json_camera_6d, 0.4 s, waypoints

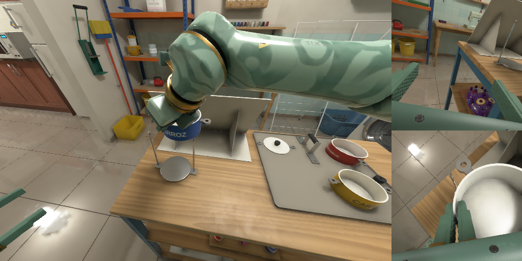R -79 -12 340, -44 39 81, 67 -46 58, 6. L -451 195 350, 44 -50 75, 90 29 -33, 110. Base. Head 18 38. Camera 446, 0 -78 -62
{"right": {"position": [-0.079, -0.012, 0.340], "rotation": [-0.600, -0.798, 0.060, 0.670, -0.460, 0.582], "gripper": 0.006}, "left": {"position": [-0.451, 0.195, 0.350], "rotation": [0.049, -0.818, -0.574, 0.897, 0.288, -0.334], "gripper": 0.110}, "base": [0.000, 0.000, 0.000], "head": [0.306, 0.668]}

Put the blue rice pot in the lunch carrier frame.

{"right": {"position": [-0.113, 0.000, 0.346], "rotation": [-0.652, -0.758, -0.002, 0.584, -0.504, 0.636], "gripper": 0.000}, "left": {"position": [-0.451, 0.195, 0.350], "rotation": [0.049, -0.817, -0.574, 0.897, 0.289, -0.335], "gripper": 0.110}, "base": [0.000, 0.000, 0.000], "head": [0.305, 0.668]}
